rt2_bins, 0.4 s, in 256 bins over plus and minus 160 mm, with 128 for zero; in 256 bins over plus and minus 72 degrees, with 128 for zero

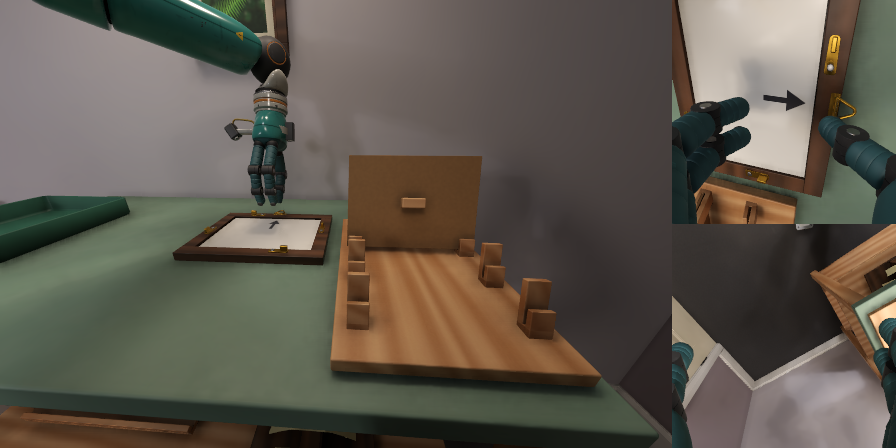R 264 -262 1077, 0 0 -100, 16 99 0, 126, tips 0 -75 146, 12 74 147, -12 74 147. L 512 324 864, -23 -9 -97, 90 35 -25, 48, tips 0 34 145, 12 -32 147, -12 -32 146. Base. Head 25 23. Camera 184 39 981, 84 39 -39, 42 -91 0

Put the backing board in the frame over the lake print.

0 128 128 128 128 128 128 0 128 128 128 128 128 128 128 128 128 128 123 149 130 127 128 177 128 124 128 128 132 128 128 132 128 128 128 128 128 128
